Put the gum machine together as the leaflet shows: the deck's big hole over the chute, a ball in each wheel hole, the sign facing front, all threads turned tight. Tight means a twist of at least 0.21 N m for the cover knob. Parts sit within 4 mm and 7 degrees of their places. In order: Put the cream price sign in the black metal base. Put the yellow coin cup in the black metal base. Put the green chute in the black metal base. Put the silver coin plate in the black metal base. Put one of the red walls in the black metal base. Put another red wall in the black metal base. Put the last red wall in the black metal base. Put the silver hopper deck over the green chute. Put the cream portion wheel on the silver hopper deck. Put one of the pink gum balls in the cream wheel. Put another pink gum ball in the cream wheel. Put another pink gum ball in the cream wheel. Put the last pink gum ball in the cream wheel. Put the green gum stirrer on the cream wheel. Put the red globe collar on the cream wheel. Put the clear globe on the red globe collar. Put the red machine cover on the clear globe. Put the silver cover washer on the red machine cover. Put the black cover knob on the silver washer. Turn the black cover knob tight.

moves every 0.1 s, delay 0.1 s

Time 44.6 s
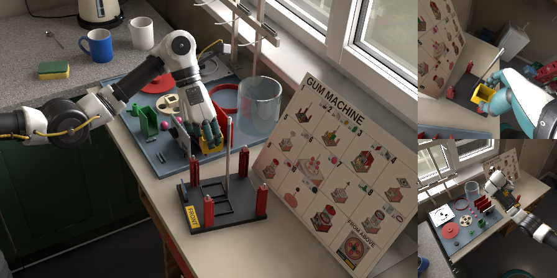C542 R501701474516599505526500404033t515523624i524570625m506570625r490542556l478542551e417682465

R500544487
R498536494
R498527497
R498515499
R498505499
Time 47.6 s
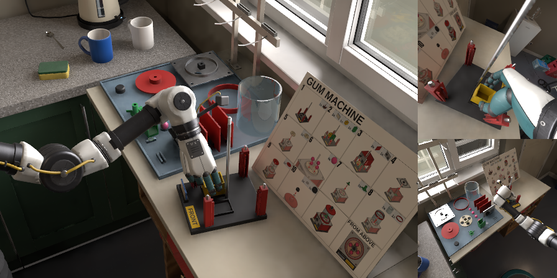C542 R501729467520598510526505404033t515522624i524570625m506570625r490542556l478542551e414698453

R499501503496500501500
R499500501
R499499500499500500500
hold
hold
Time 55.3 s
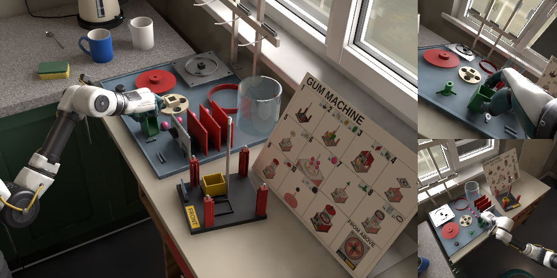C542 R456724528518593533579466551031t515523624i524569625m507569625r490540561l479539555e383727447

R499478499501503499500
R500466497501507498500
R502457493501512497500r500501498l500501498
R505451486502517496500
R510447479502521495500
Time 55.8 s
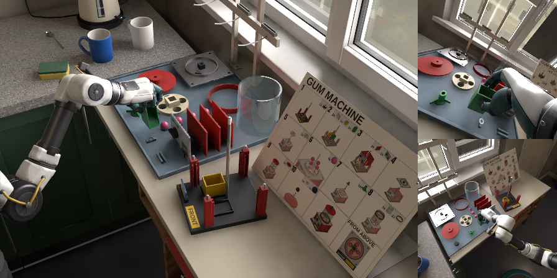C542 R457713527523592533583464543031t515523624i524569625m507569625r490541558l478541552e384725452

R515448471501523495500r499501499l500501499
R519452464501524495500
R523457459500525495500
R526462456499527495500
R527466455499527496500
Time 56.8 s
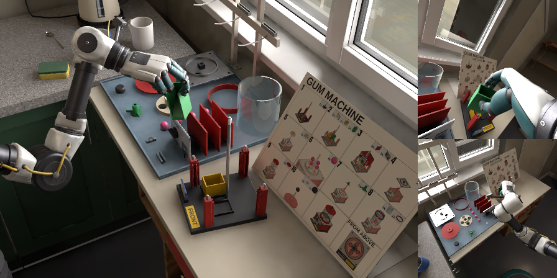C542 R483674484549587497580453462031t515523624i524569625m507569625r489542556l478542551e408704457

R533482450501527502500
R533485449502527503500
R534489448503526503500t503520495m499492498r500501500
R534495450503525503500
R530512460504524503500
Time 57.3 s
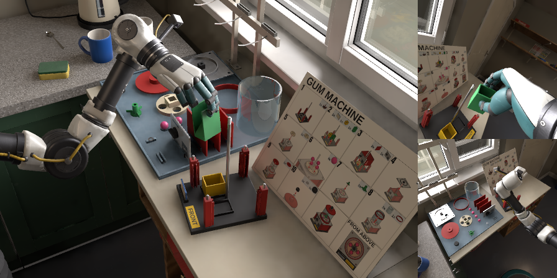C542 R499668461540589480559458431031t515523624i524569625m507569625r490542556l478542551e418690454

R523531472504523502500
R511548491504521502500
R501557506504519501500
R494560513503512501500
R493559512501505500500
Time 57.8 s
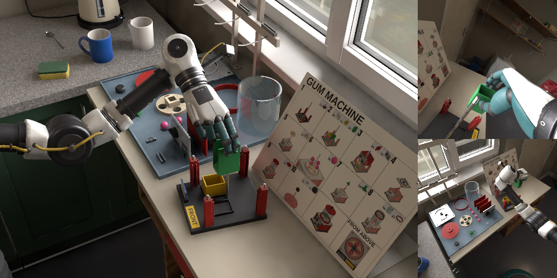C542 R508685450527593473529466411031t516523624i524569625m506569625r490543556l478542550e420683456

R494555507
R495549504
R497539502
R497527502
R498515501
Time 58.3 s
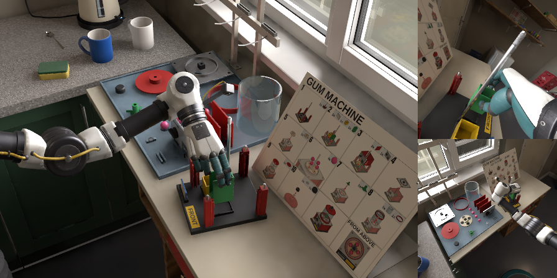C542 R506713453525593473525466409031t516523624i524569625m506569625r490543556l478542550e416693456

R498505501
hold
R498498500
R498498499
hold
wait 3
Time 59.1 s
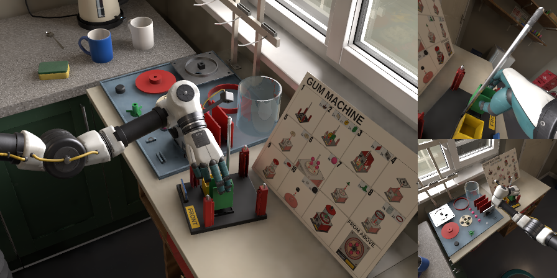C542 R506717454525593473526467409031t516523624i524569625m506569625r490543556l478542550e415694456

R495499501498501496500
R493500503496501492500
R492502504495501490500
R493501503496501491500
R495503501498501495500
R497504500
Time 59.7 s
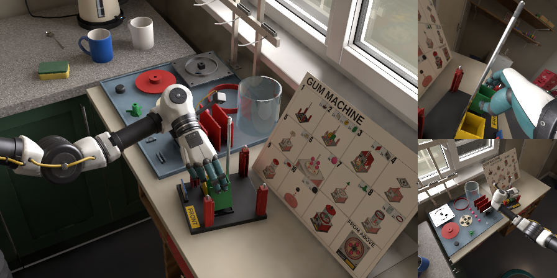C542 R504718455535588467520459411031t516523624i524569625m506569625r490543556l478542550e412699456

R497503500
R496500501
R496498501
R496498501
R498498499502500502500
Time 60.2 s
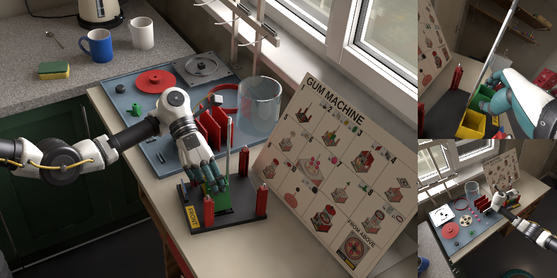C542 R504720456536587467519458411031t516523624i524569625m506569625r490543556l478542550e411700456

R501499497504500505500
R504499496505500507500
R504499496506500507500
R503500496505500506500
R502502496504500505500
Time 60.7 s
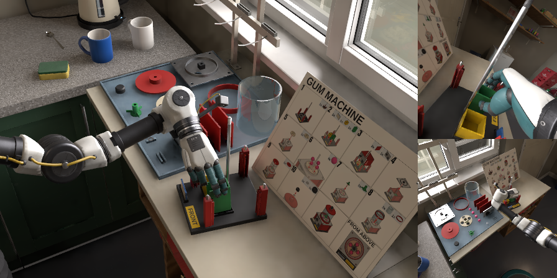C542 R505721455529592472522465409031t516523624i524569625m506569625r490543556l478542550e413697456

R501502497503500503500
R500500498
hold
R499497499500500500500
hold
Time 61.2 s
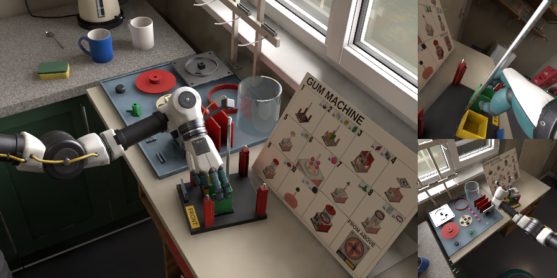C542 R506723454525594476524471407031t516523624i524569625m506569625r490543556l478542550e415695456

hold
hold
Rt501515496i499492498m500494498
R497498500t500505499i500497499m500498499
Rt500499500i500501500m500501500
Rt500497500i500504500m500503500
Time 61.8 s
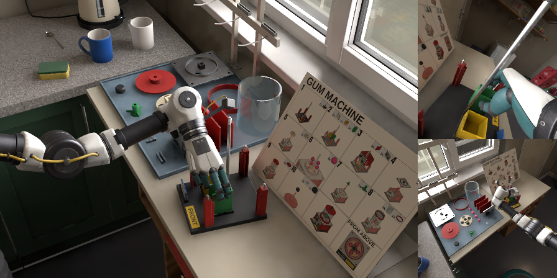C542 R506722454524594476524471407032t515522625i524569625m506569625r490543556l478542550e415695456

Rt500496500i500505500m500505500
Rt500492500i500509500m500509500r500498504l501498504
Rt500494500i500506500m500507500r500499504l501497504
Rt500497500m500504500r500498507l500499504
Rl500499502
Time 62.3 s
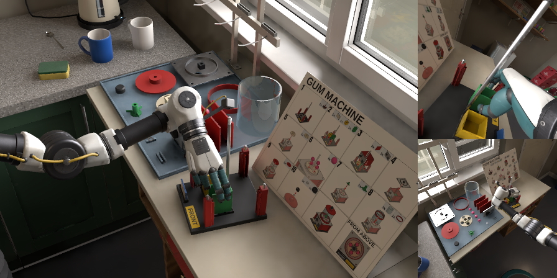C542 R506722454524594476524471407049t515515625i524578625m506578625r490541560l478540554e415695456

Rr500500503l500500502
Rr500500502
Rr500500502l501500502
R498496500
R496487501r500500502l501500502
R494477504500499501500l500500502
R491467507500494502500
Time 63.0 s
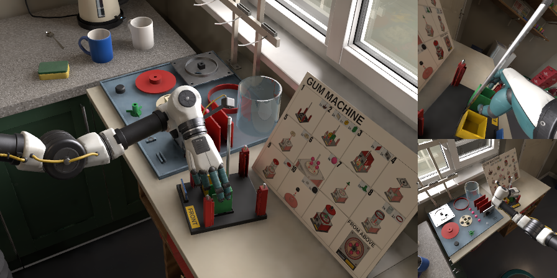C542 R506721454524594476524471407049t515515625i524578625m506579625r490541565l479539558e415695456

R488463512499487504500
R484468519498479506500
R481475527497474507500
R480483532497471508500
R481487533496471508500
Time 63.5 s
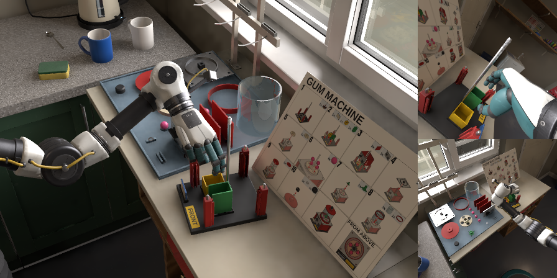C542 R500706462523595480549471418049t515515625i524579625m506579625r490541566l478539559e413699453

R483491533496471508500
R484494533495470508500
R484496532495470508500
R485497532494470508500
R485498532494471508500
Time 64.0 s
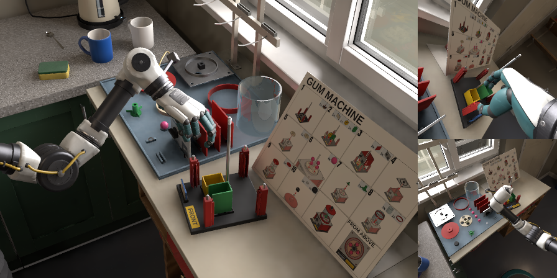C542 R491703479518597483587476456049t515515625i524579625m506579625r490541566l478539559e408704455

R486499533493471507500
R486500533493471507500
R486501533492471507500
R485502535491471506500
R485503536491471505500
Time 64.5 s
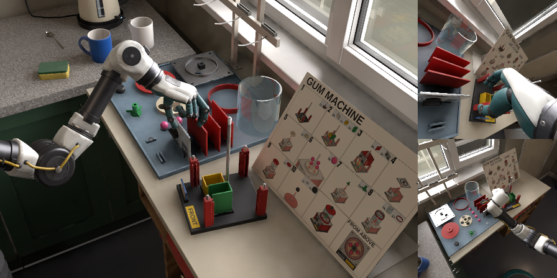C542 R485703496515597479599487507049t515515625i524579625m506579625r490541566l478539559e405705461

R485505534491473504500
R486507529492477503500
R489512520494484502500
R492514511497490501500
R495511504499495501500
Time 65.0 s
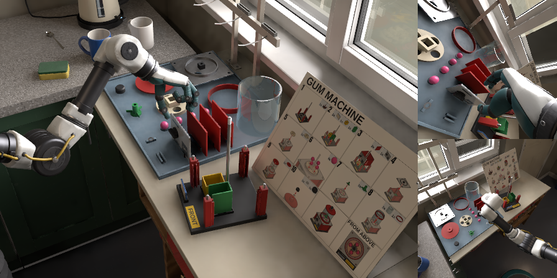C542 R479707511519594471587498549049t515515625i524579625m506579625r490541566l478539559e400705469

R497504501
hold
R498499500500500500500
hold
hold
hold
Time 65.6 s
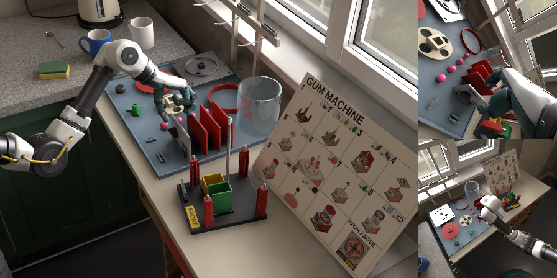C542 R478711513519594471585499553049t515515625i524579625m506579625r490541566l478539559e399707468

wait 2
R499499499t500512500i500488500m500488500
R499500499
R499501500t500512500i499487500m500488500
R499501500t500504500i499494500m500495500
R499501500500499500500t500504500i500496500m500496500
R499501500t500502499m500499499
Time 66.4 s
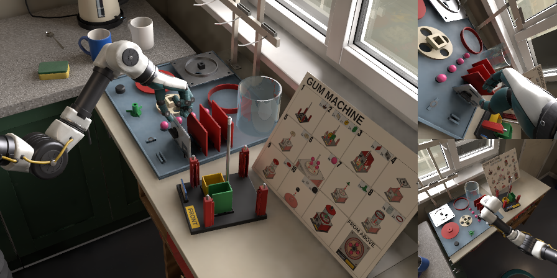C542 R478712513519594471585499553023t515527625i523565626m506565625r490541566l478539559e399707468

R499501500t500508498i500496499m500496499r500500498l501500499
R499502500501500500500t500503499i500498499m500499500r500499500l501500500
R498508499t500507499i499496499m500497500r500500498l500500499
R498513499t500497501i500501501m500501501r500500501l500500501
R499515499t500501500i500499500m500499500r500500499
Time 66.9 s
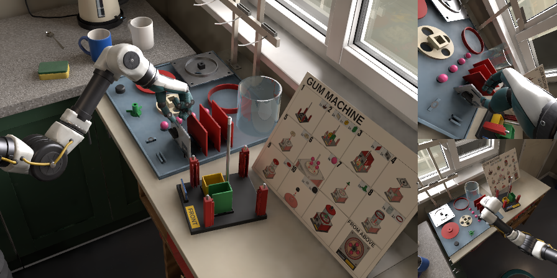C542 R478714513519594472585499553013t515533623i524561625m506562625r490540566l479539559e398708467

R499513500t500496501i500503501m500501501r500500501
R498508500i500502500m500501500
R498502500m500501500
hold
hold
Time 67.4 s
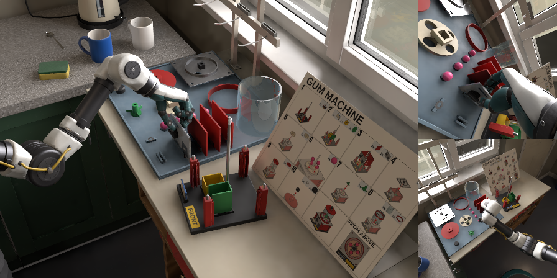C542 R478721513519594472585499553017t515531624i523563625m506563625r490540566l479539559e397711465

Rt500505501i498497500m498496501
Rt500507500m498495499
Rt500508499i498497500m499494498
Rt501509498i499496499m499493497
Ri500495499
Rt501506499i500495499m500495499
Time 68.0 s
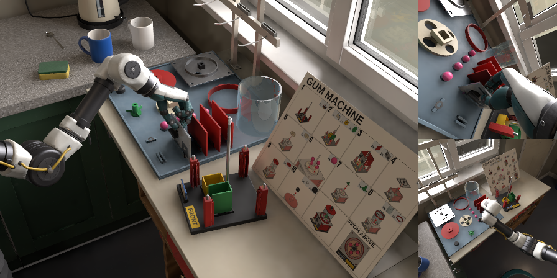C542 R478720513519594472585499553003t516539624i521558625m504556624r490540566l479539559e397711465

Rt501509498i500496499m500495498
Rt501512497i500495499m500495498
Rt501514495m500494497
Rt501514495i499495499
Ri499493497m501493496
Rt500514494i498493497
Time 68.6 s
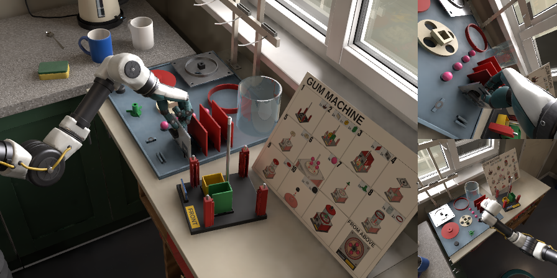C542 R478720513519594472585499553000t516541624i521557625m504555624r490540566l479539559e397711465

hold
R499493499
R499483499
R500470497
R502459493500501499500
R507453483500503499500
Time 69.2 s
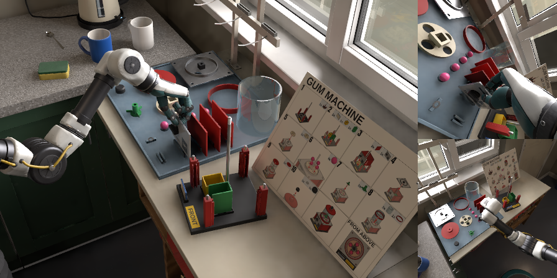C542 R478715512519594472585499553000t515541624i520557625m504555623r490540566l479539559e398709466

R513454469500505500500
R518459457500506500500
R520465448500507500500
R519473443500508500500
R517480440499508500500
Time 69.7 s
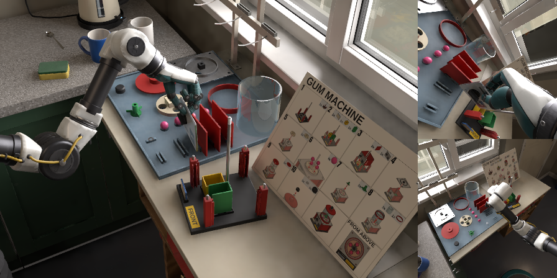C542 R486695496517594471589498546000t515541624i520557625m504555623r490540566l479539559e410700459

R514487441499507500500
R511494444500506500500
R507501453500504500500
R502505464500503500500
R498505478500502500500
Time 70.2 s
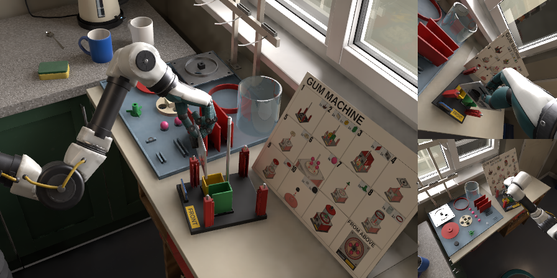C542 R493691467513594469593499536000t515541624i520557625m504555623r490540566l479539559e420694429

R497502490
R498500497
hold
hold
hold
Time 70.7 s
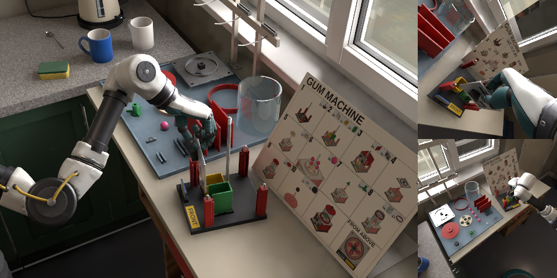C542 R493693461513594469594499534000t515541624i520557625m504555623r490540566l479539559e420691417

hold
hold
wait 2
R498499500501498501500
R498500500502496502500
R498501499503495503500
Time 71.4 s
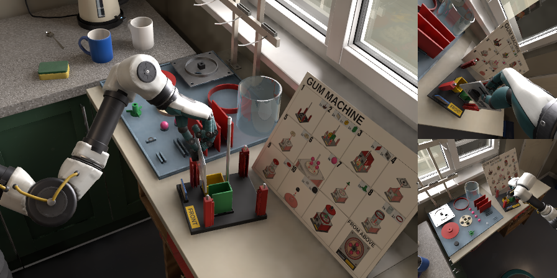C542 R493693461513594469594499535000t515541624i520557625m504555623r490540566l479539559e420690416

R498501499503496502500
R498503499502497502500
R498503500502499501500
R499502499
R499500497
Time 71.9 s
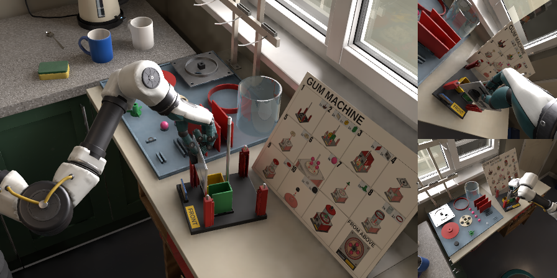C542 R493696461511596474591501541000t515541624i520557625m504555623r490540566l479539559e420685407

R499501499497500499500
R498502503495500498500
R497502506496500499500
R498499504497500499500
hold
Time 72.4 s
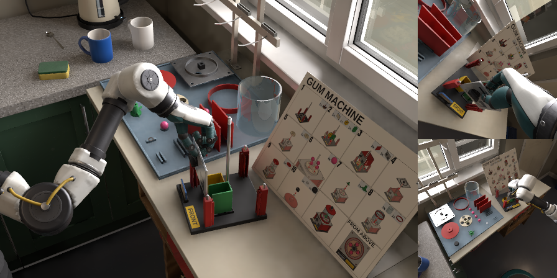C542 R493698461512595470591501540000t515541624i520557625m504555623r490540566l479539559e420688411

R498498500
hold
hold
hold
R499498500
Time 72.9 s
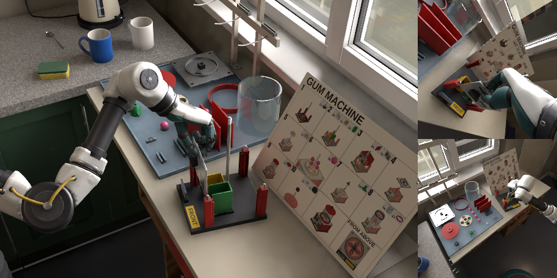C542 R493698462512594469591501540000t515541624i520557625m504555623r490540566l479539559e420690413

R499499500
R499502500
R498503500
R498502500
hold
hold
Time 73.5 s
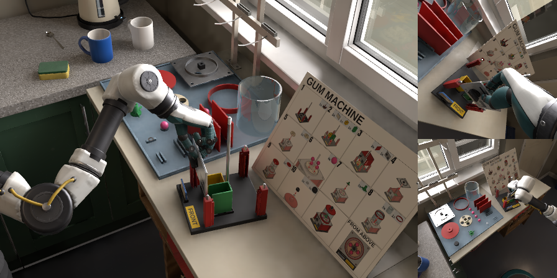C542 R493699461513594469592501540000t515541624i520557625m504555623r490540566l479539559e419690412

hold
R499500501
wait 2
R500498498503500501500
R500496496506500502500
hold
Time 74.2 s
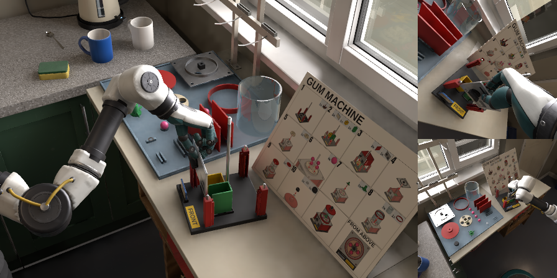C542 R493699461512595471592501540000t515541624i520557625m504555623r490540566l479539559e419688410

hold
R498497501
hold
hold
R499497500
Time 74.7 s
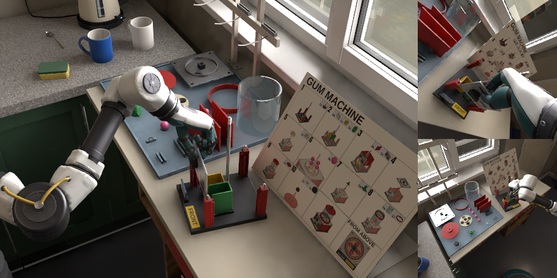C542 R493699461511596474591501540000t515541624i520557625m504555623r490540566l479539559e420683404

hold
hold
hold
R499498501499500500500
R499499503496500499500
R498501506494500499500
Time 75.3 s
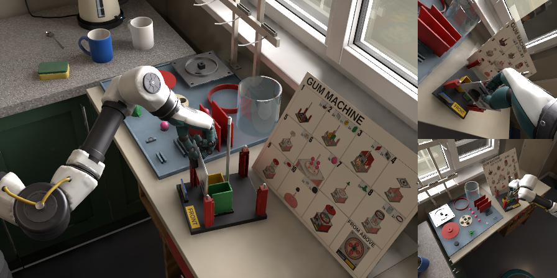C542 R493698460511596473591501540000t515541624i520557625m504555623r490540566l479539559e420683405

R497501505
hold
hold
hold
hold
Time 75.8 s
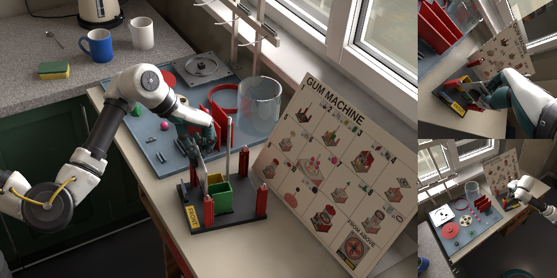C542 R493699461512594468592502540000t515541624i520557625m504555623r490540566l479539559e419690413

hold
R500497498503500500500
R500495496506500501500
hold
hold
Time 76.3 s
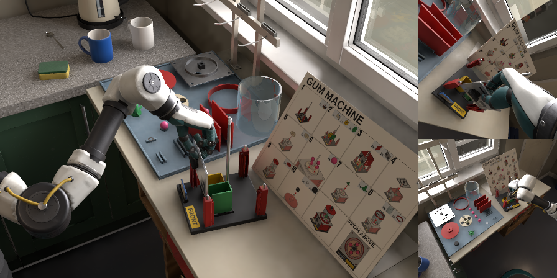C542 R493699461511596473592501540000t515541624i520557625m504555623r490540566l479539559e420686407

hold
hold
hold
R499497500
hold
hold
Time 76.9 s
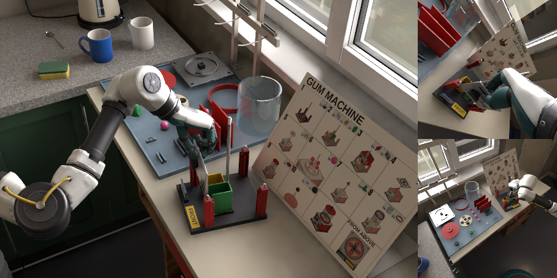C542 R493698461511596473592501540000t515541624i520557625m504555623r490540566l479539559e420684405

hold
R498498501499499500500
R497499501498498500500
R498500503496498499500
R497501504495499499500
